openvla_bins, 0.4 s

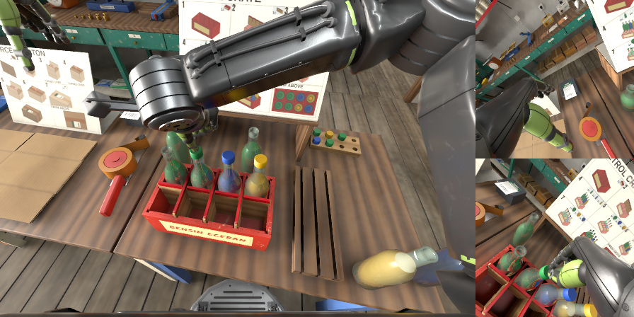R -95 -31 445, 0 62 78, 0 -78 62, 0, tips 15 42 124, 17 53 126, 6 44 66, -10 42 59, -21 41 53. L -385 -218 407, 0 62 78, 1 78 -62, 96, tips 15 12 123, 21 -106 124, 4 -106 125, -13 -107 122, -28 -104 102. Base. Head 0 52. Camera 601, 0 -62 -79

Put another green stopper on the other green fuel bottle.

153 108 112 128 128 128 67 127 105 129 126 149 129 128 128 132 128 126 132 128 127 131 128 128 128 128 128 128 255 128 128 128 128 128 128 128 128 128 128 128 128 128 128 128 128 128 128 128 128
